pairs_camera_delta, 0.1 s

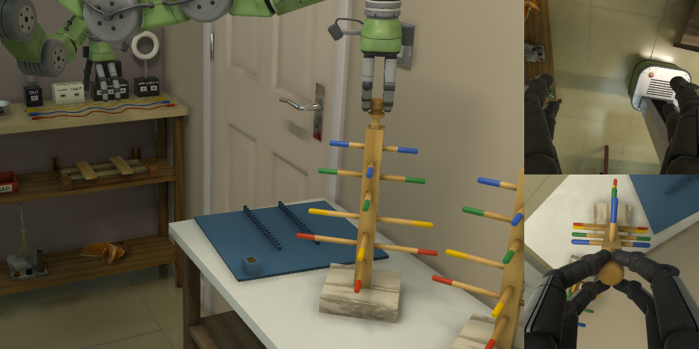R 201 -125 1273, -1 94 34, 15 -33 93, 0, tips 19 -8 145, 18 8 145, -18 8 145, -18 -9 145. L -467 -243 2117, -3 94 35, 55 31 -78, 126, tips 18 74 147, 18 -74 147, -18 -74 147, -18 74 147. Base. Camera 712, 3 -94 -35

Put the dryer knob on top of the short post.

R: position x=-1 y=+13 z=+5 rotation rx=+0.1 ry=-0.2 rz=+0.3 thumb thumb_x=-1 thumb_y=+21 thumb_z=-12 index index_x=+0 index_y=-33 index_z=-22 middle middle_x=+0 middle_y=-33 middle_z=-22 ring ring_x=+0 ring_y=+33 ring_z=-21 | L: position x=+0 y=+0 z=-1 | base forward=+0 left=+0 turn_left=+0.0
